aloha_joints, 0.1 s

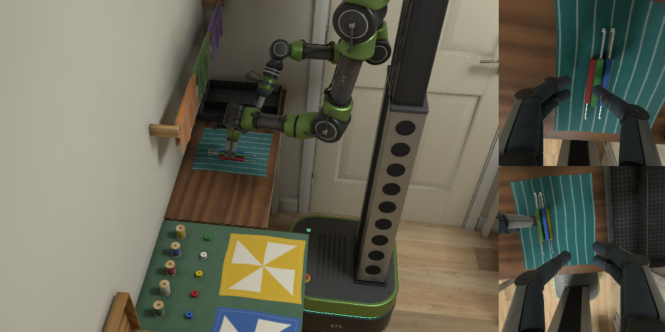R joints -8 -21 116 38 -73 87, 394 -116 158, 32 0 -95, 0 -100 0, 31, tips 0 -25 146, 12 24 147, -12 24 147. L joints -18 1 80 40 -65 93, 470 34 59, 15 0 -99, 0 -100 0, 31, tips 0 25 145, 12 -23 147, -12 -24 146. Torso joints 783. Base. Camera 181 1669 1506, 10 -73 -68, -99 -13 0
[-0.313, 0.013, 1.400, 0.690, -1.137, 1.619, 0.25, 0.000, 0.025, 0.145, 0.012, -0.023, 0.147, -0.012, -0.024, 0.146, -0.145, -0.374, 2.019, 0.671, -1.282, 1.520, 0.25, 0.000, -0.025, 0.146, 0.012, 0.024, 0.147, -0.012, 0.024, 0.147, 0.783, 0.000, 0.000, 0.000]

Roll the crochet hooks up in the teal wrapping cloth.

[-0.273, 0.035, 1.372, 0.698, -1.153, 1.577, 0.25, 0.000, 0.025, 0.145, 0.012, -0.024, 0.147, -0.012, -0.023, 0.146, -0.300, -0.347, 1.950, 0.631, -1.210, 1.668, 0.25, 0.000, -0.025, 0.146, 0.012, 0.024, 0.147, -0.012, 0.024, 0.147, 0.783, 0.000, 0.000, 0.000]
